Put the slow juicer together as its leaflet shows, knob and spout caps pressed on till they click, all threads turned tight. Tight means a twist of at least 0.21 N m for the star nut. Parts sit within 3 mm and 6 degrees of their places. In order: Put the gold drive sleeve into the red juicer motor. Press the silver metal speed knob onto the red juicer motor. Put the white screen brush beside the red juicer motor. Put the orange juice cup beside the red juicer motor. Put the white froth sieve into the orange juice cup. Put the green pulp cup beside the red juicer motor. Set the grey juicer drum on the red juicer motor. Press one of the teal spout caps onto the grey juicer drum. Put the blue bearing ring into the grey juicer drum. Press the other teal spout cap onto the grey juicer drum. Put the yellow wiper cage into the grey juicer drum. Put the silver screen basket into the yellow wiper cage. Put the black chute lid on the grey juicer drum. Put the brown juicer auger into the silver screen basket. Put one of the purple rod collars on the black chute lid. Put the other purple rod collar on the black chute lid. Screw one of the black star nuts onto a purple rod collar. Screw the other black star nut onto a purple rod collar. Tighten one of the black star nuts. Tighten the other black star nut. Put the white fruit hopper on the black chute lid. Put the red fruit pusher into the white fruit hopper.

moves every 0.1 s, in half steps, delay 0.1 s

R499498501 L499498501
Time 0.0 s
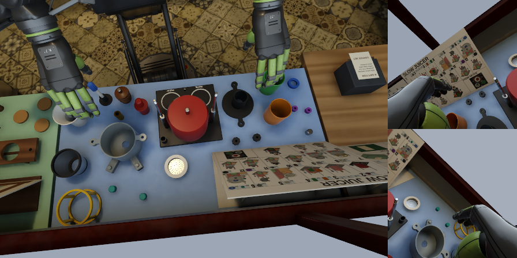C573 R435611310501600500525500403096t515488623i521606624m504606625r487607622l472604602e357592337 L535614328500600500476500597096t515512623i521394624m504394625r487393622l472396602e567606406

B501504498
B504515493
B507529486
B511541480
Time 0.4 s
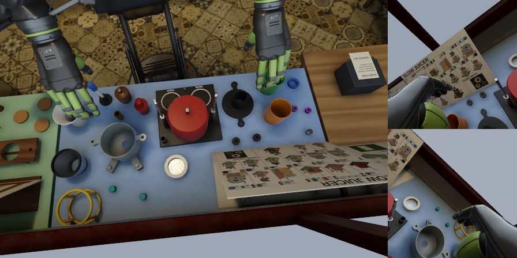C573 R436611310501600500524500403096t515488623i521606624m504606625r487607622l472604602e359592337 L536613327501600500477500597096t515512623i521394624m504394625r487393622l472396602e570606405

B513549477
B514552476
B513551476
B511544479
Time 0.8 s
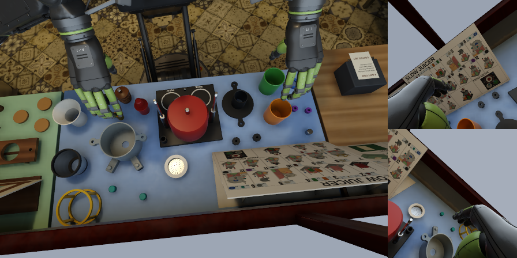C573 R452611309500600500517500401096t515488623i521606624m504606625r487607622l472604602e374592342 L553614320499600500484500599096t515512623i521394624m504394625r487393622l472396602e588606396

B509534484
B505520491
hold
hold
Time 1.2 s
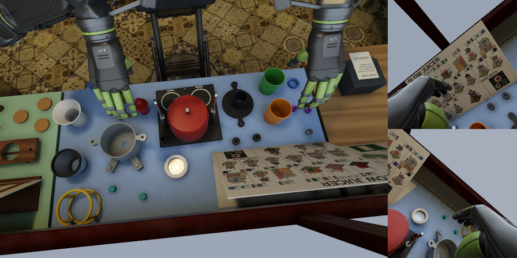C573 R460611309500600500513500401096t515488623i521606624m504606625r487607622l472604602e384592346 L562614315499600500488500599096t515512623i521394624m504394625r487393622l472396602e602605388

hold
hold
hold
hold
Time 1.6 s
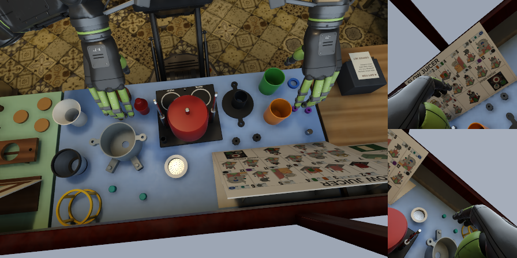C573 R458611309501600500513500401096t515488623i521606624m504606625r487607622l472604602e384592345 L560614315500600500488500599096t515512623i521394624m504394625r487393622l472396602e601606388

hold
hold
hold
hold
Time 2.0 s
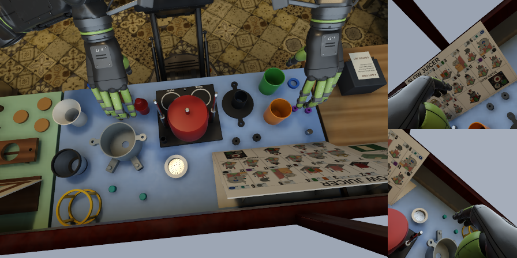C573 R459611309500600500513500401096t515488623i521606624m504606625r487607622l472604602e385592345 L561614315500600500488500599096t515512623i521394624m504394625r487393622l472396602e602606388

hold
Ri501500500r500495501
Rm501500500r500472499l501485506
Ri502500500m502500500r501440477l505454502
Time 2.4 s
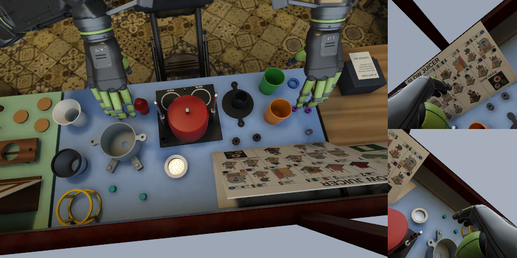C573 R459611309500600500513500401096t515488623i522605624m504606625r487604622l472604602e385592345 L561614315500600500488500599096t515512623i521394624m504394625r487393622l472396602e602606388

Rr502440452l507436478
Rr504464447l506451454
Rl504479458
Rr500500487l501499476
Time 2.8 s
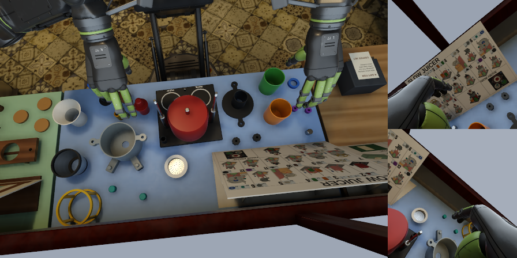C573 R459611309500600500513500401096t515488623i523606624m506606625r490540573l478537574e385592345 L560614315500600500488500599096t515512623i521394624m504394625r487393622l472396602e602606388

Rl500501492
Rr500500499l500501497
R502500504501500499500l501500498
R506504508505500494500
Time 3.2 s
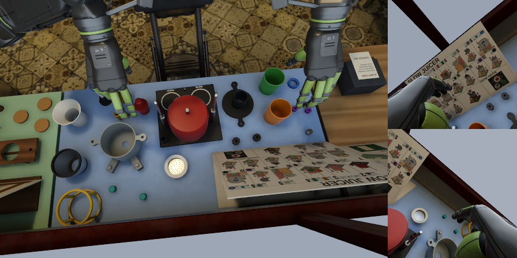C573 R459611309501600500513500401096t515488623i523606624m506606625r490540567l478539560e385592345 L560614315500600500488500599096t515512623i521394624m504394625r487393622l472396602e602606388

R510508512510500490500
R515512516511500485500e496510502
R521516522515502481500e492510503
R525516529522502477500e492512503
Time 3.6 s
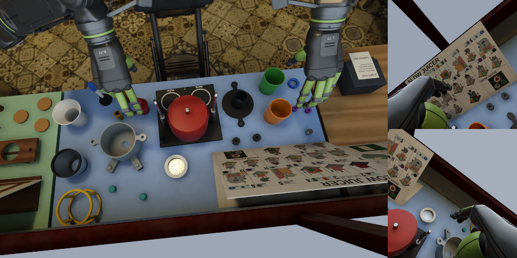C573 R463613312509599507513506401096t515488623i523606624m506606625r490540566l479539559e384594345 L560614315500600500488500599096t515512623i521394624m504394625r487393622l472396602e602606388

R528516534527504473500e492514503
R531516540533506468500e494522503
R536512547538508465500e490524505
R540506551542510463500e490526505
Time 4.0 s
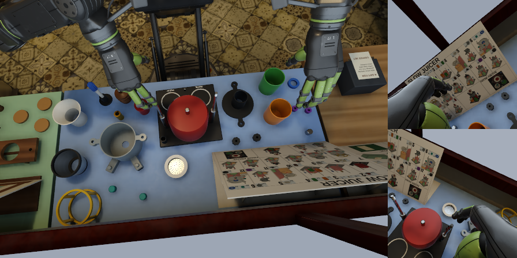C573 R470617321530591528513525404096t515488623i523606624m506606625r490540566l479539559e383597346 L560614315500600500488500599096t515512623i521394624m504394625r487393622l472396602e602606388

R542500558549512458500e489524506
R542496561558514458500m500495501e488534508
R539480558563518458500m500499500e486534509
R536468555570522456500e482530513
